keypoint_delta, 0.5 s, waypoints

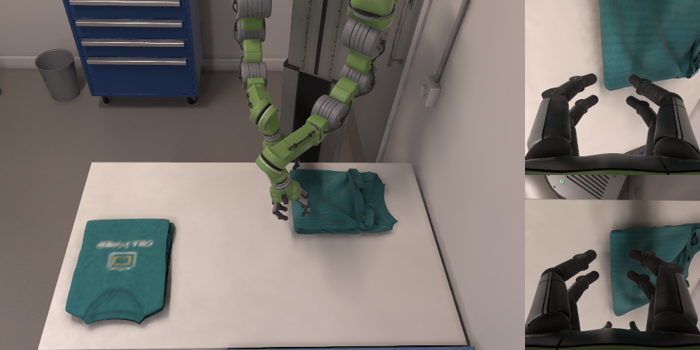R 117 1249 1150, 33 94 1, 94 -33 1, 44, tips 18 -30 147, 18 30 147, -18 30 147, -18 -30 147. L 138 1250 949, 32 95 1, 95 -32 1, 44, tips 19 30 147, 18 -30 147, -18 -30 147, -18 30 147. Base. Camera 1336, 2 75 66, 100 -3 0

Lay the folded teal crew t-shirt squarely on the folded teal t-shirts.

R545533507481500499484510501t500500500i500500500m500500500r500500500 L530532496487510502475502496t500500500i500500500m500500500r500500500 B500500500
